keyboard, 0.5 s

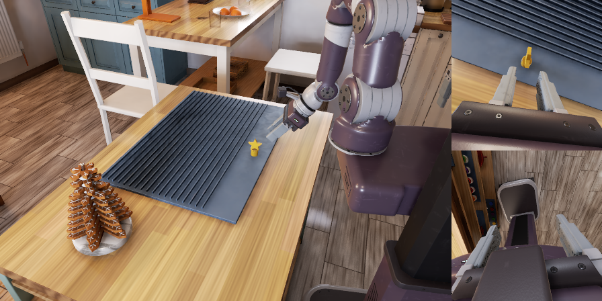R 632 419 796, 0 100 0, 99 0 -14, 94. L 154 589 903, -60 79 13, 19 -1 98, 35. Base. Camera 693, 0 59 81, 100 -1 0

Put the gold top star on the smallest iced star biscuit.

L> a19 f29 w3
